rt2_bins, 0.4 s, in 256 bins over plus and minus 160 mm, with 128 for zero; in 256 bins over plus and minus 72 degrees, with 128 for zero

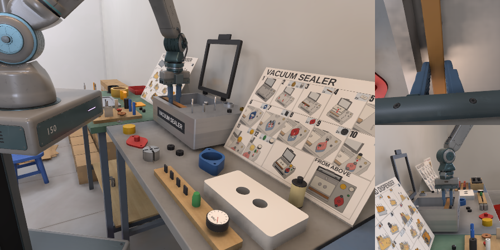R 399 364 108, 0 0 -100, 81 58 0, 21. Camera 560 -583 337, -10 94 -32, 99 12 3

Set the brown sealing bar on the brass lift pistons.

0 128 128 127 128 128 128 171
